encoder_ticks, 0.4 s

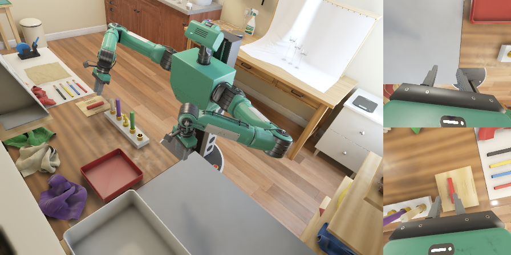R joints 113 67 -102 123 -96 80 -121, 537 -319 915, 37 0 -93, -5 -100 -2, 30. L joints 115 63 -95 112 107 -101 40, 502 332 973, 1 0 -100, -17 -99 0, 48. Torso joints 462. Base. Camera 1012 760 1727, -58 -46 -67, -71 69 14
3339,2814,884,3449,961,2964,674,30,3354,2766,965,3323,3261,899,2507,48,462,0,0,2048

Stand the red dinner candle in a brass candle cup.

3322,2918,851,3582,753,2867,716,30,3353,2766,964,3323,3260,900,2507,48,463,0,0,2048
